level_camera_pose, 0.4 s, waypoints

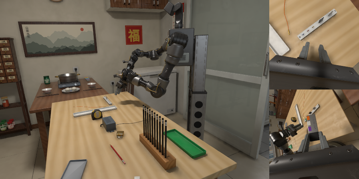R -98 294 1738, -39 64 -66, -18 64 74, 31. L -168 418 1436, -47 86 18, 44 5 90, 31. Base. Camera 1309, -1 26 96, 100 4 0
R476574684461564434482564574031 L458604609453586518544505590031 B500500500

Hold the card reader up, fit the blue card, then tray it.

R475574684461564434482565574000 L447608605480597512575507566018
